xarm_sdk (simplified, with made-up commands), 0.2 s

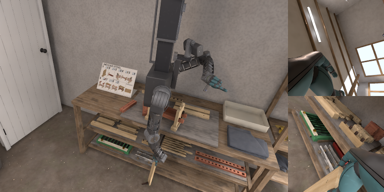R 76 -75 339, 0 -1 -100, -45 89 -1, 34, tips 15 14 124, 15 81 125, 6 45 62, -10 43 55. L 391 -264 1349, 69 -72 0, 64 61 -47, 22, tips 16 -21 124, 15 -72 125, 7 -43 74, -10 -40 66. Base. Camera 114 -1247 1811, -15 84 -52, 97 24 9
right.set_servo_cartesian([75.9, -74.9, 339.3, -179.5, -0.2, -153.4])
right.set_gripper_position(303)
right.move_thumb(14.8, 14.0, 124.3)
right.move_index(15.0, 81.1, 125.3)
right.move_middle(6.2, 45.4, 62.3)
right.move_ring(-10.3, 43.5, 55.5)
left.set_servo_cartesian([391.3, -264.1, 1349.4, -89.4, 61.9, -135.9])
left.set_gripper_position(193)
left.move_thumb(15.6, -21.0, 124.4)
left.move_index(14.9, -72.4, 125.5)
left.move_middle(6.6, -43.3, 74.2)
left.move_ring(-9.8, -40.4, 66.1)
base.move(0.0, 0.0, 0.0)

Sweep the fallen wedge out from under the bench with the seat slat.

right.set_servo_cartesian([57.4, -84.1, 339.2, -179.5, -0.3, -153.4])
right.set_gripper_position(170)
right.move_thumb(16.5, 35.1, 120.3)
right.move_index(16.9, 60.4, 122.2)
left.set_servo_cartesian([391.0, -264.2, 1349.3, -89.5, 61.9, -136.0])
base.move(0.0, -0.1, 0.0)
